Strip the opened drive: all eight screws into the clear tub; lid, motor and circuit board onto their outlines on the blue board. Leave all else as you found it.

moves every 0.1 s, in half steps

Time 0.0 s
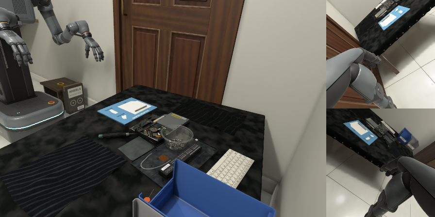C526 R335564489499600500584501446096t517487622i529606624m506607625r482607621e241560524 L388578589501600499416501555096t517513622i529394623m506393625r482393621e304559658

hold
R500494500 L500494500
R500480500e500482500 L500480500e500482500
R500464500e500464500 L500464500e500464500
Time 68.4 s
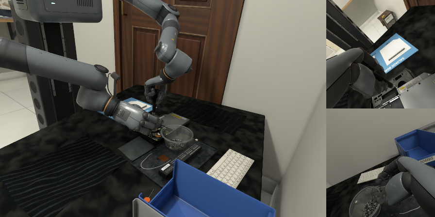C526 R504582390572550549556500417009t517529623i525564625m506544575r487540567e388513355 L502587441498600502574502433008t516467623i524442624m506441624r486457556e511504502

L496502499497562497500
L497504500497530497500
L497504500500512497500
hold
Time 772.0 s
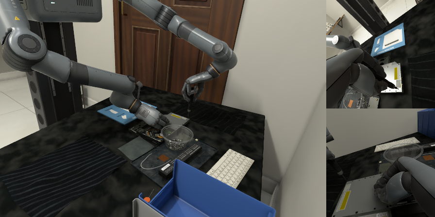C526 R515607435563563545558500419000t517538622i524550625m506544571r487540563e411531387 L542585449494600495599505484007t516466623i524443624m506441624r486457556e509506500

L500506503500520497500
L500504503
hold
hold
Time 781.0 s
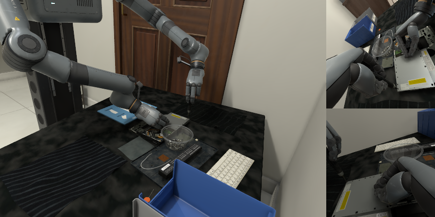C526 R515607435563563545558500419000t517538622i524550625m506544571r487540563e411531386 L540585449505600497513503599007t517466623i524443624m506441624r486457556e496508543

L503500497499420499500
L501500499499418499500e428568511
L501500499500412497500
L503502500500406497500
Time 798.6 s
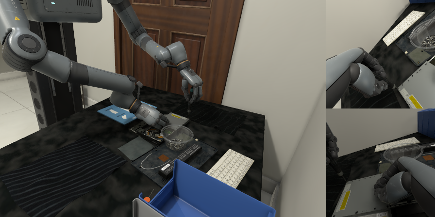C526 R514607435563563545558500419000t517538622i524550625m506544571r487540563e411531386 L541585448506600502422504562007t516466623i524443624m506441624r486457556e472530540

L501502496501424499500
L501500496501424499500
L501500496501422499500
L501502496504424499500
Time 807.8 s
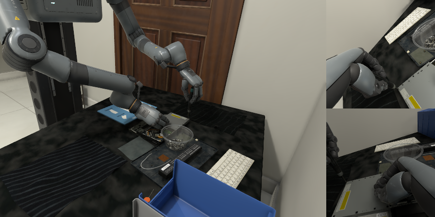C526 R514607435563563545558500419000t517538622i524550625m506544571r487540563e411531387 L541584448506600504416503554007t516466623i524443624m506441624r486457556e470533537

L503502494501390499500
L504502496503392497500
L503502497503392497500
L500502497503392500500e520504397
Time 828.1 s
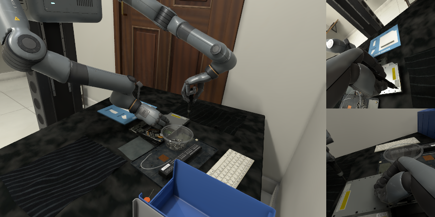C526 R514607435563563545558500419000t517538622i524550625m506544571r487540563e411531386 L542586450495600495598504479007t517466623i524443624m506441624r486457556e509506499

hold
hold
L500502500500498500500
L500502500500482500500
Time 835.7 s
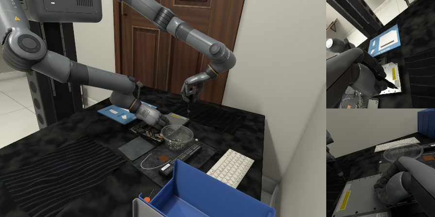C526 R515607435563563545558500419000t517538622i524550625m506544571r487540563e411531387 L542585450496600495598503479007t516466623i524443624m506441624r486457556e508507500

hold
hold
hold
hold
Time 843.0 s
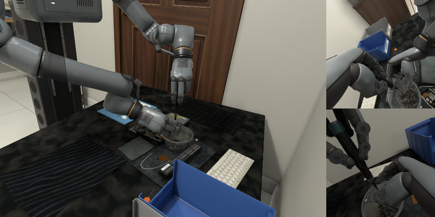C526 R521590400572550548556500417009t517529623i525564625m506544575r487540567e404521367 L520566401506600496505503600007t517466623i524443624m506441624r486457556e495524512

L500512500
L500506500
hold
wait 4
R499500499
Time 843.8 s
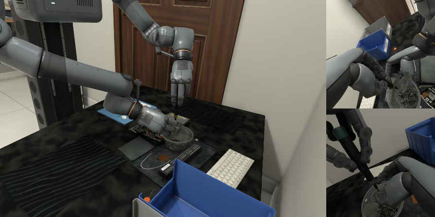C526 R521590400572550548556500417009t517529623i525564625m506544575r487540567e404521367 L520567401506600496505504600007t517466623i524443624m506441624r486457556e494525512

hold
hold
hold
Rt500504500i499494500
hold
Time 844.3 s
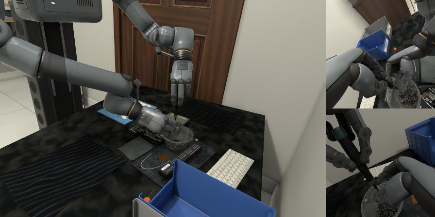C526 R521590400572550548556500417006t517531623i525561626m506544575r487540567e404521367 L520567401506600496505504600007t517466623i524443624m506441624r486457556e494525512

Rt500504500i499493499
Rt500504500i499493499
Rt500504500i499494500
Rt500504500
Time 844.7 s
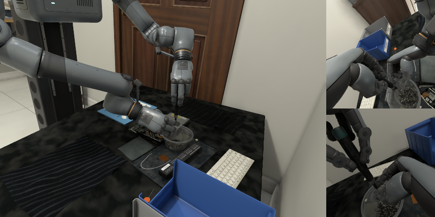C526 R521590400572550548556500417000t517534624i524554625m506544575r487540567e404521367 L520567401506600496505504600007t517466623i524443624m506441624r486457556e494525512

Rt501500500i500497500
Rt501502499i500498498m500500499r500500499
Rm500500498r500500498
Rt500505499i500497499m500500497r500500497
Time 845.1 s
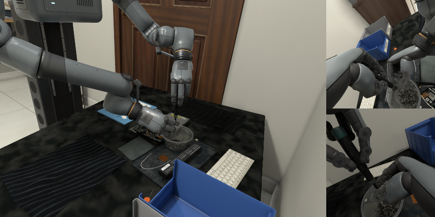C526 R521590400572550548556500417000t517535623i524553624m506544573r487540565e404521367 L520567401506600496505504600007t517466623i524443624m506441624r486457556e494525512

hold
Rm500500498
Rr500500499
hold
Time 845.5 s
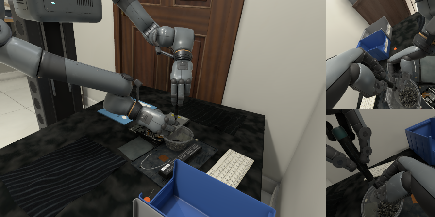C526 R521590400572550548556500417000t517536624i524553625m506544571r487540563e404521367 L520567401506600496505504600007t517466623i524443624m506441624r486457556e494525512

L500496500
L500492500
L500486500
L499480499
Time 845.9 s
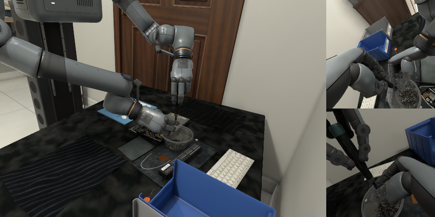C526 R521590400572550549556500417000t517537623i524552625m506544571r487540563e404521367 L520565401506600496505504600008t517466623i524443624m506441624r486457556e495524512

L499474499
L500468500
Rt500501500 L500472500
L499486501
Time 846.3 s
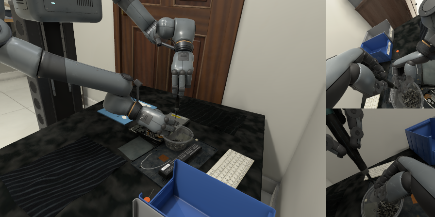C526 R521590400572550548556500417000t517538623i524551624m506544571r487540563e404521367 L520559401506600496505504600007t517466623i524443624m506441624r486457556e496523512

hold
Ri500498500 L500500500
hold
Rt501502499
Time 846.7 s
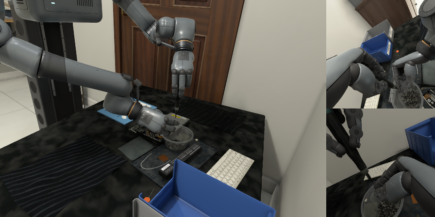C526 R521590400572550548556500417000t517538623i524550625m506544571r487540563e404521367 L520559401506600496505504600007t517466623i524443624m506441624r486457556e496523512

Rt501503499i500497499
hold
Rt500503500
hold
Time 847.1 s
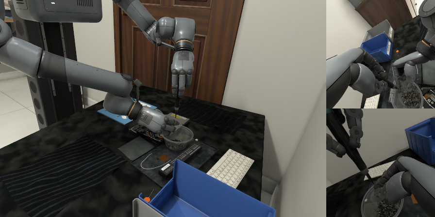C526 R521590400572550548556500417000t517538623i524550625m506544571r487540563e404521367 L520559401506600496505504600007t517466623i524443624m506441624r486457556e496523512

L499500501
Rt501500499i500501500m500500501r500500501 L492500503
Rt501495500i501508501m500500502r500500502 L480500509
Rt500491500i501513500m500500504r500500503 L462500516
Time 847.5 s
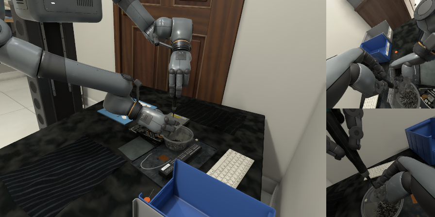C526 R521590400572550548556500417000t517536623i524554625m506544572r487540565e404521367 L517559402506600496505504600007t517466623i524443624m506441624r486457556e495523513

R499500499i501512500 L448500522
R487496493t500495500 L441502526
R473492482r500500501 L439508525
R449486467 L448528522
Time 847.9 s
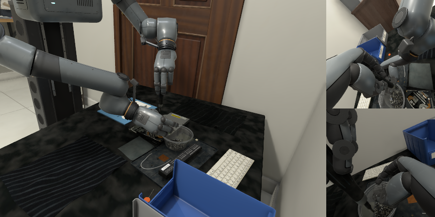C526 R517589397572550548556500417008t517530623i525564625m506544575r487540567e401520365 L504561407506600495505504600007t517466623i524443624m506441624r486457556e491526520

R426478450 L461550517
R415476441 L473568510
R412474439 L482582507
R413476440 L489576506
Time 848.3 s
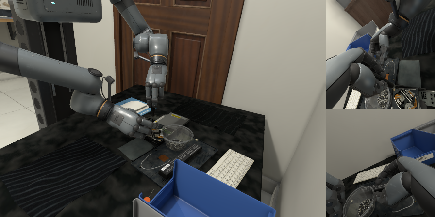C526 R498583385572550548556500417008t517529623i525564625m506544575r487540567e384513355 L499576410505600496505504600007t517466623i524443624m506441624r486457556e484530523

R417476444 L493562504
R437482458 L496538501
R460488472 L499520501
R482496487 L501508501
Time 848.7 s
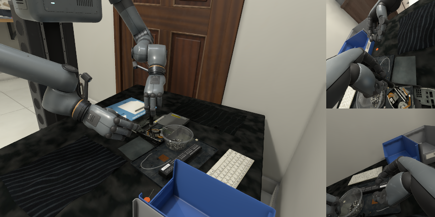C526 R486580377572550548556500417008t517529623i525564625m506544575r487540567e370506351 L498583410506600496505504600007t517466623i524443624m506441624r486457556e482532524

R496498496
hold
R500500500
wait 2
L501498499500518500500
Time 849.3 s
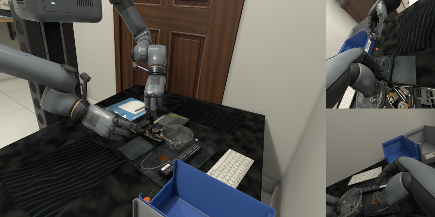C526 R486580377572550548556500417008t517529623i525564625m506544575r487540567e369506351 L498584410506600496505504600007t517466623i524443624m506441624r486457556e481532524

L503498497501540501500
L503496497501566501500
L501496496500588503500e577444455
L501494496500598503500
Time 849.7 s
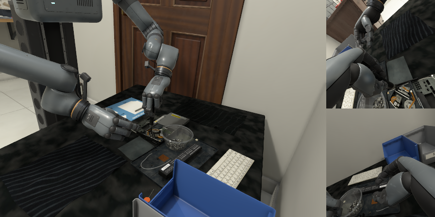C526 R486580377572550548556500417008t517529623i525564625m506544575r487540567e369506351 L499584410504600495549503587007t517466623i524443624m506441624r486457556e495523518

L499496496500600503500t504465483m500520489
L500498497500602503500
L503498500499598504500
L504498499499574504500
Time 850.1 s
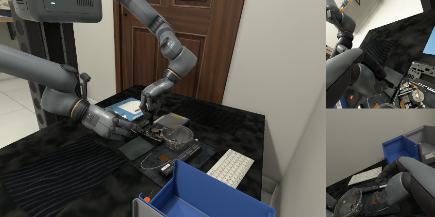C526 R486580376572550548556500417008t517529623i525564625m506544575r487540567e369506351 L499584409498600494595503531007t516466623i524443624m506441624r486457556e503516500

L503500497500546500500
L500500500500522500500
hold
hold
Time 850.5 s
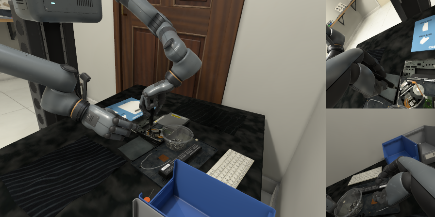C526 R486580376572550548556500417008t517529623i525564625m506544575r487540567e369506351 L499584409497600494599504510007t516466623i524443624m506441624r486457556e503514493

hold
L499500501500518497500
L496500504496538496500
L496500504496566496500
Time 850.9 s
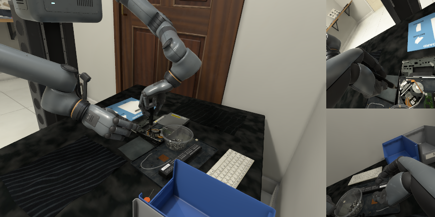C526 R486580377572550548556500417008t517529623i525564625m506544575r487540567e369506351 L499584409497600493600502496007t516466623i524443624m506441624r486457556e503513490

L499500504500588494500
L499498499501598496500
L500498497503600497500
L501500496504600499500e481468425
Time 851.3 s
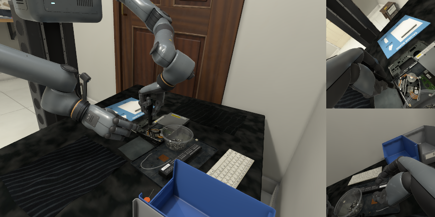C526 R486580376572550548556500417008t517529623i525564625m506544575r487540567e369506351 L499584410496600495574500432007t516466623i524443624m506441624r486457556e500509474

L504500496506594500500e485460432
L506500494506572503500e487462445
L506500494504544504500e490472462
L503500497503520503500e494486480
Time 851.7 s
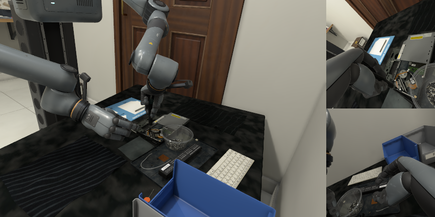C526 R486580376572550548556500417008t517529623i525564625m506544575r487540567e369506351 L500584409494600502528504404007t516466623i524443624m506441624r486457556e498501463

hold
hold
L500498500
hold
L501504501
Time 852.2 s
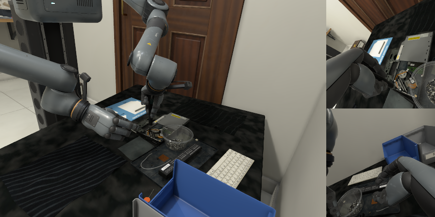C526 R486580377572550548556500417008t517529623i525564625m506544575r487540567e369506351 L500584409493600503526505403007t516466623i524443624m506441624r486457556e497501462

L500510503
L500510503
L500508500
L500506500
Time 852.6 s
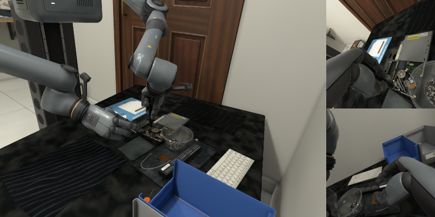C526 R486580377572550548556500417008t517529623i525564625m506544575r487540567e369506351 L500586409493600503526505403007t516466623i524443624m506441624r486457556e497502461

hold
L500502500
L500504500
hold
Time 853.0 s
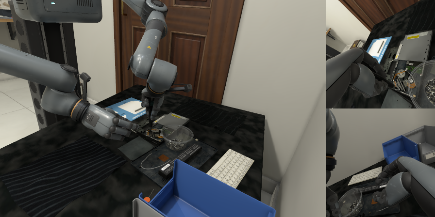C526 R486580377572550548556500417008t517529623i525564625m506544575r487540567e369506351 L500587409493600503526505403007t516466623i524443624m506441624r486457556e496502461

hold
hold
hold
hold
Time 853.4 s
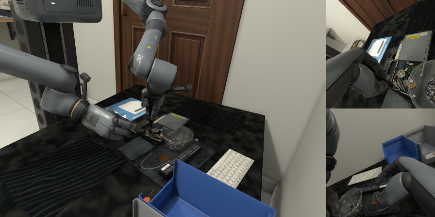C526 R486580377572550548556500417008t517529623i525564625m506544575r487540567e369506351 L500587409493600503526505403007t516466623i524443624m506441624r486457556e496502461

L500506500
hold
hold
L499504501500482500500
